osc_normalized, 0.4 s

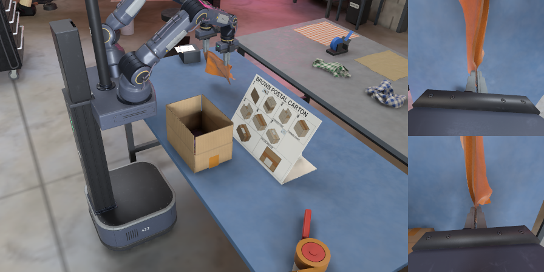R 582 -89 194, 1 0 -100, 100 8 1, 2. L 565 102 194, 1 0 -100, -100 -8 -1, 3. Base. Camera -368 -1591 1083, 38 69 -61, 88 -47 1

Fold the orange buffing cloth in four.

[0.060, -0.048, -0.044, 0.009, 0.004, 0.004, 0.93, 0.058, -0.045, -0.039, 0.002, 0.003, 0.000, 0.93, 0.000, 0.001, -0.001]
